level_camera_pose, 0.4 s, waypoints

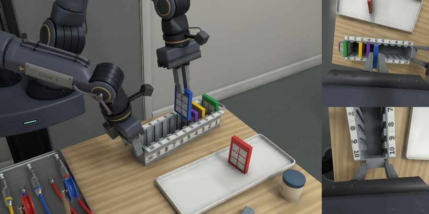R -74 605 678, 20 97 16, 62 0 -79, 43. L 62 493 787, 15 97 -19, -79 0 -62, 11. Camera 1486, 0 58 82, 100 0 0
R482651420520597516562500421043 L515623447515597481421500438011

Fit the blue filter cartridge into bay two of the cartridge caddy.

R481651419521597515561500420034 L525615454515597481421500438000
